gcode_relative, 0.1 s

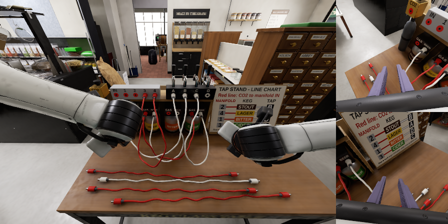R 461 -261 177, 61 -33 -72, -67 -70 -25, 38. L 443 204 223, 51 48 -72, 81 -54 22, 30. Base. Head 0 35. Camera 158 0 534, 82 0 -57, 0 -100 0

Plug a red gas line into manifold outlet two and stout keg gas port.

T1 G91 G1 X-8.5 Y-3.5 Z-10.9 A-1.3 B1.2 C-2.4 S38.0
T2 G91 G1 X-3.9 Y17.1 Z-16.3 A0.8 B1.2 C3.7 S29.8
